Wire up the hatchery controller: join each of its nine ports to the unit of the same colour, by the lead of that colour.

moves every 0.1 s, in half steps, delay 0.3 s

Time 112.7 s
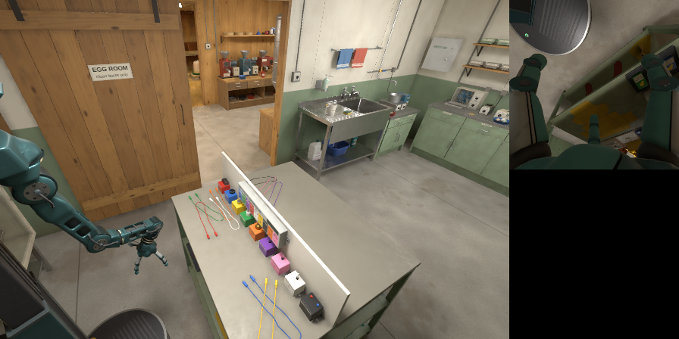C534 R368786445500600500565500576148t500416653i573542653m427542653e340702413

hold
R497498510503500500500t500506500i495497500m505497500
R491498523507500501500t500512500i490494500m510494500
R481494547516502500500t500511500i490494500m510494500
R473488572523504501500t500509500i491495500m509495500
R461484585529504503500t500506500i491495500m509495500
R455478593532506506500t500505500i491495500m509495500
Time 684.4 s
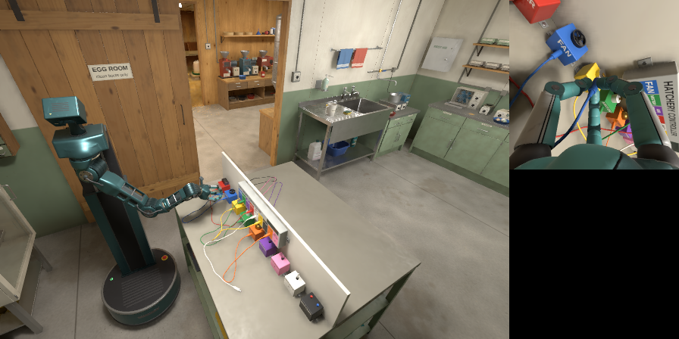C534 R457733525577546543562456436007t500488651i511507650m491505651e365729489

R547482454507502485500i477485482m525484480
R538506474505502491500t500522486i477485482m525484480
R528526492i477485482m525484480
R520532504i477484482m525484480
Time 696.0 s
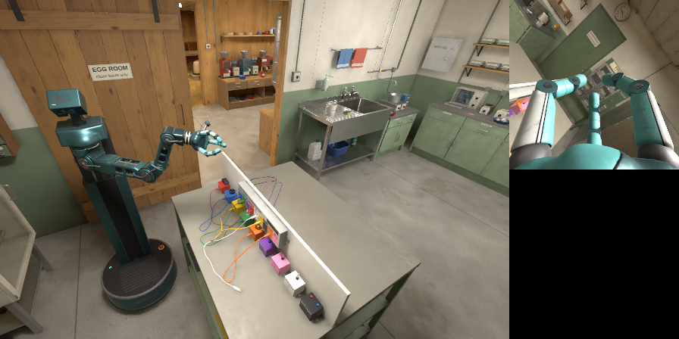C534 R468618468585492448449462423029t500477652i520512653m481511652e375672493

B485500469
R495496503 B482501463
B478501457
B475501452
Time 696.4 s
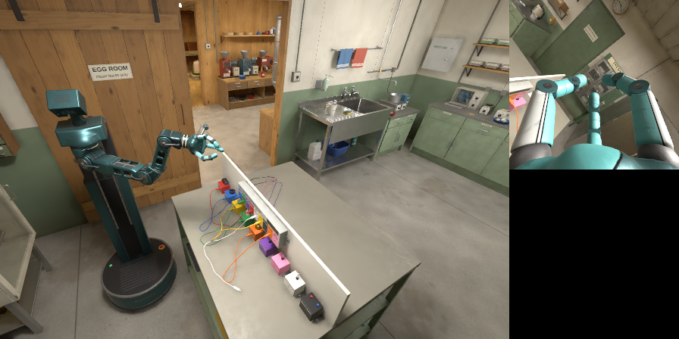C534 R462619459581492442444462426029t500477652i520512653m481511652e371672490

B473501447
R496496505 B471502440
B468502435
B466502432
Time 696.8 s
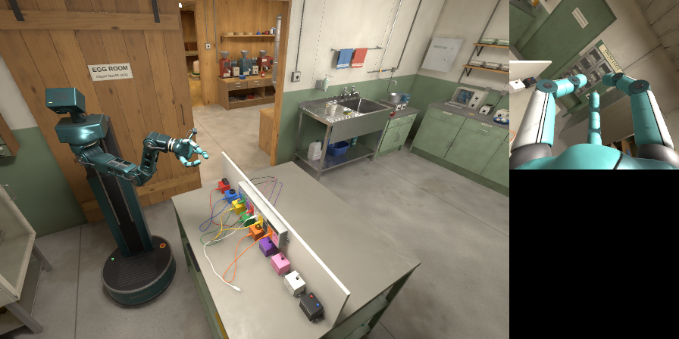C534 R446619443573492432434463435029t500477652i520512653m481511652e360672487

R500500500 B464502429
B462503424
R500500500 B460503420
B459503418
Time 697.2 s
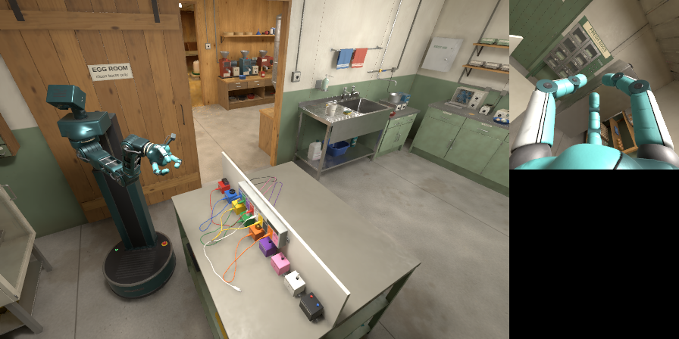C534 R419619426557492419423463449029t500477652i520512653m481511652e344672486

B458503417
B457504415
R502500501 B457504414
B457504414
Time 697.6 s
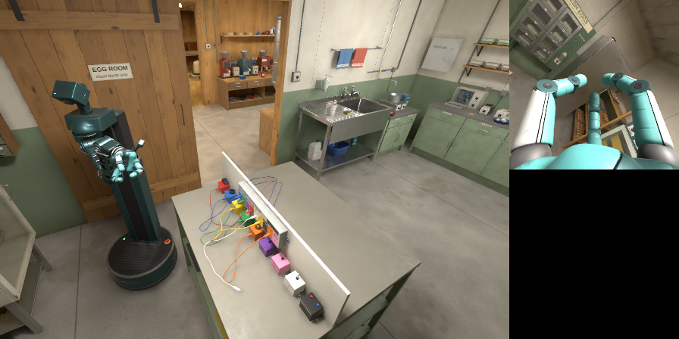C534 R382619412536492407413463469029t500477652i520512653m481511652e324672488

B457504416
B458504416
B458504417
B459504419
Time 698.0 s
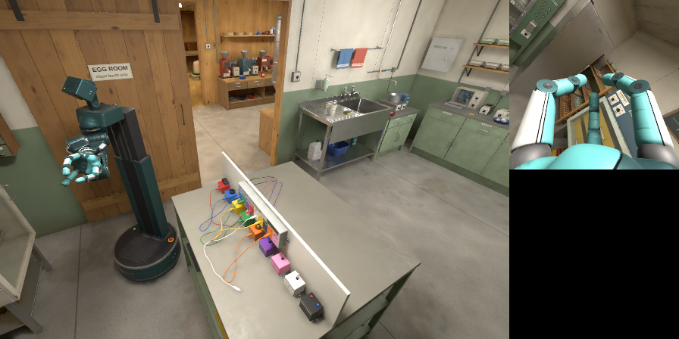C534 R341619407511492401408463493029t500477652i520512653m481511652e304672496

B460503422
B462503425
B464503428
B466503431
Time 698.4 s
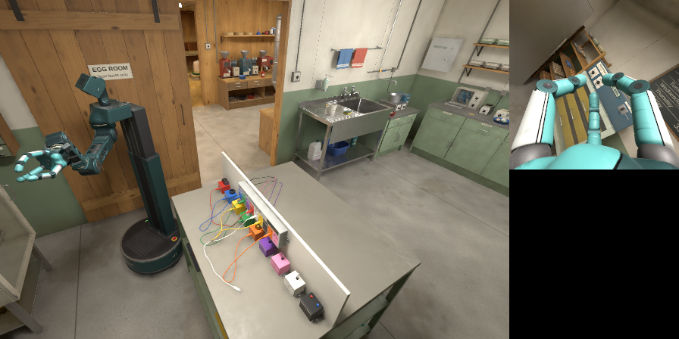C534 R307619412489492401408463513029t500477652i520512653m481511652e292672505

B468503437
R501502498 B470503441
R503500500 B472502447
B475502453
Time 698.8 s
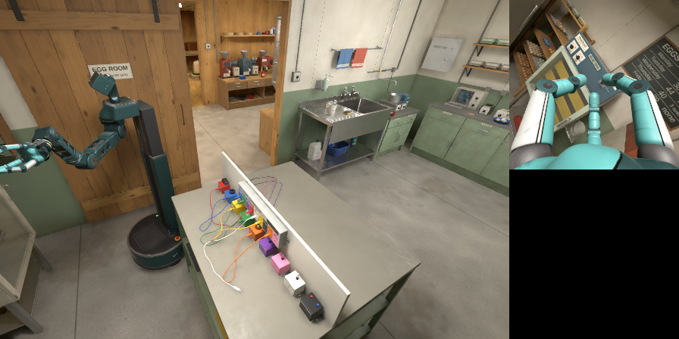C534 R271619425466492406414463534029t500477652i520512653m481511652e277672521

B479502459
R500502497 B482502464
R498502496 B485501471
R500502497 B488501478
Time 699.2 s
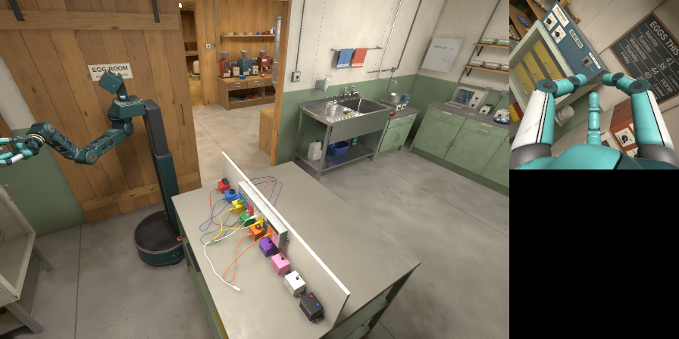C534 R252618438453492412420462547029t500477652i520512653m481511652e271672532

B492501483
R503500500 B495501489
hold
hold
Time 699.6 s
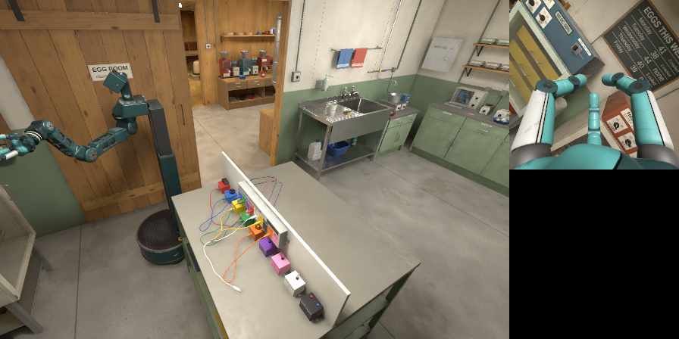C534 R243619445446492416423462552029t500477652i520512653m481511652e270672537

hold
hold
hold
hold
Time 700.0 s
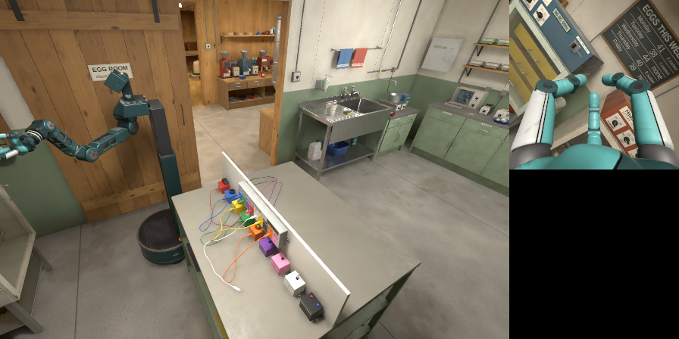C534 R243619445446492416424462553029t500477652i520512653m481511652e270672537

hold
hold
B500500500
B498500500
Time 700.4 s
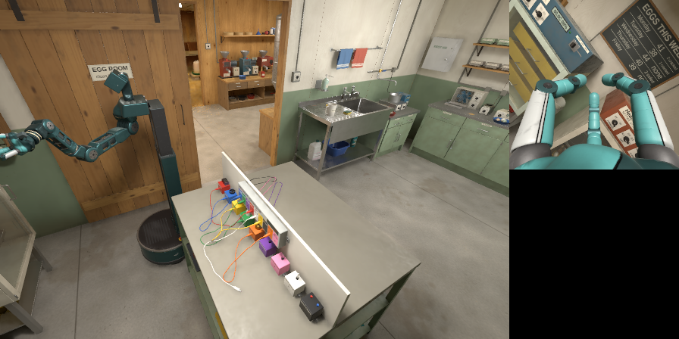C534 R242619446446492416424462553029t500477652i520512653m481511652e270672538

B492500500
B483500501
B474500504
B467499507
B459499508
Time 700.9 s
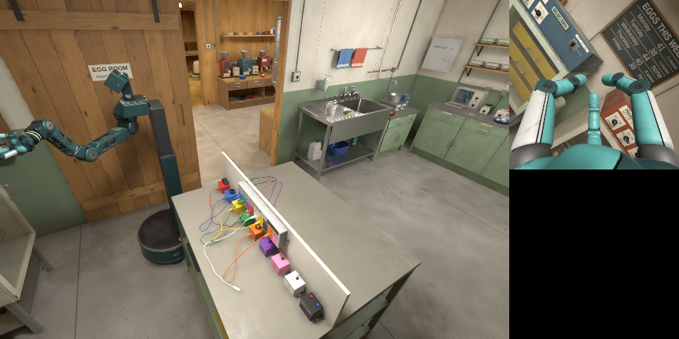C534 R241619447445492417424463554029t500477652i520512653m481511652e271672540

B452499507
B446499506
B441498505
B436498504
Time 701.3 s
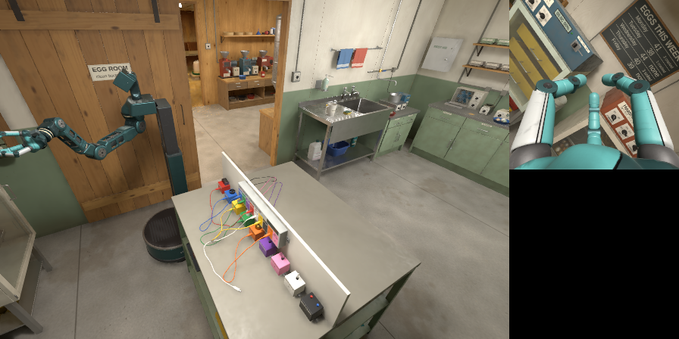C534 R255619454445492417425463554029t500477652i520512653m481511652e286672547

B433498502
B430499500
B428499499
B427499498
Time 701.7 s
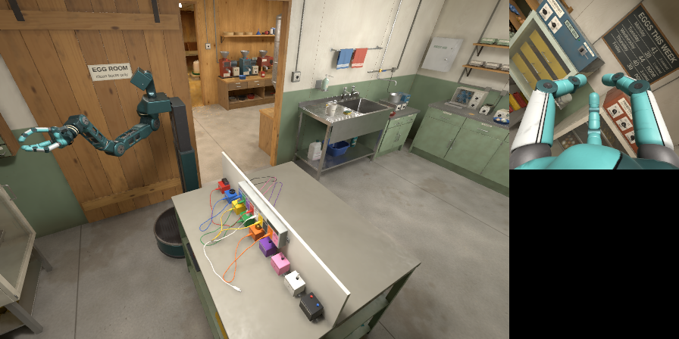C534 R279619466445492417424463553029t500477652i520512653m481511652e310672560

B428499498
B429499497
B432499497
B435499497
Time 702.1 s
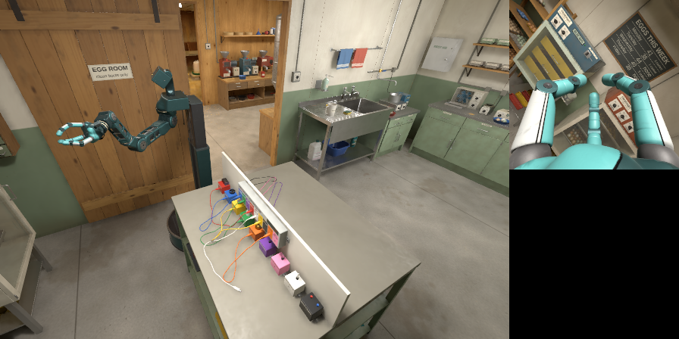C534 R303619479445492417424462553029t500477652i520512653m481511652e331672571

B439499497
B444499497
B450499497
B457499497
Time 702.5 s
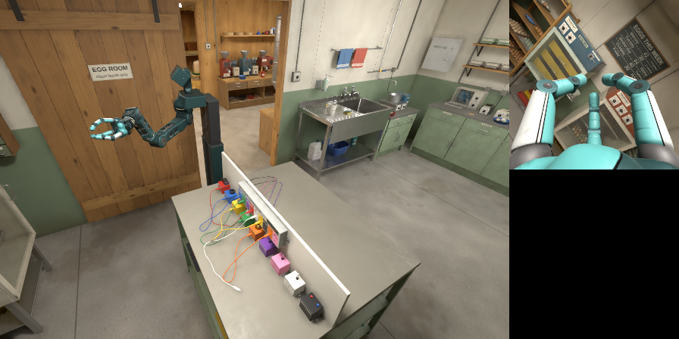C534 R331619494445492417424462554029t500477652i520512653m481511652e362672588

B464499497
B472499497
B480500497
B489500498
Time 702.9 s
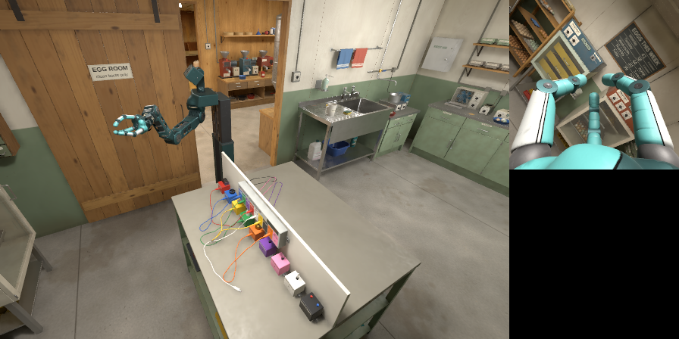C534 R349618504445492417424462554029t500477652i520512653m481511652e378672597

B496499501
B500499507
B502499514
B502500521
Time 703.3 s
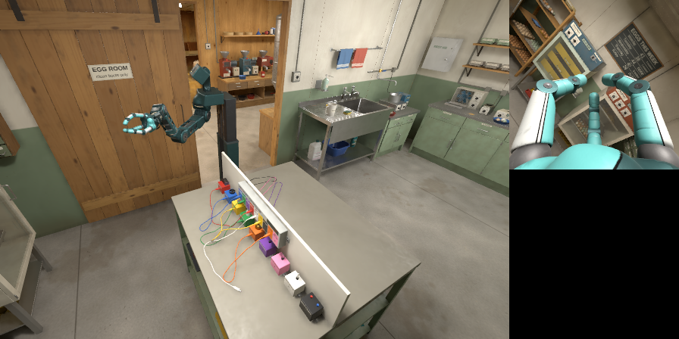C534 R354618509444492417425462554029t500477652i520512653m481511652e383672600

R506498500 B501500528
B501500534
B502500540
B503500545
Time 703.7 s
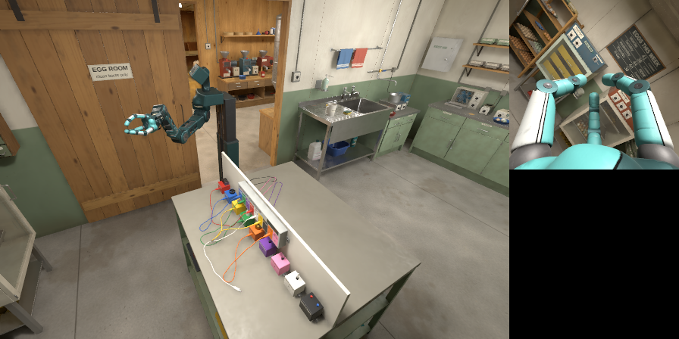C534 R360619505448492415423463551029t500477652i520512653m481511652e387672597

R498502499 B503500551
B503500556
R503500500 B504500561
R504498501 B504500566
